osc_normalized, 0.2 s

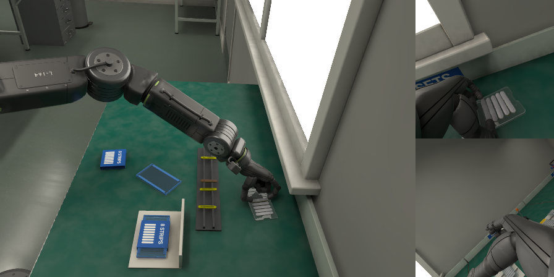R 486 -30 322, -15 98 -10, 98 16 8, 81, tips 13 -10 103, 18 89 104, 3 90 105, -11 90 102, -24 88 86. L 381 767 7, 31 -13 -94, -37 -93 0, 25, tips 13 -13 91, 13 -65 91, 5 -36 58, -8 -34 52, -18 -34 47. Base. Camera 740 303 630, -63 49 -61, 58 81 5

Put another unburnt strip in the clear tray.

[0.000, 0.000, 0.000, 0.000, 0.000, 0.000, -1.00, 0.000, 0.000, 0.000, 0.000, 0.000, 0.000, 0.000, 0.000, 0.000, 0.000, 0.000, 0.000, 0.000, 0.000, 0.000, 0.000, 0.000, 0.000, 0.000, 0.000, 0.000, 0.47, 0.000, 0.000, 0.000, 0.000, 0.000, 0.000, 0.000, 0.000, -0.010, 0.000, 0.001, -0.006, 0.000, 0.000, 0.000, 0.000, 0.000, 0.000]
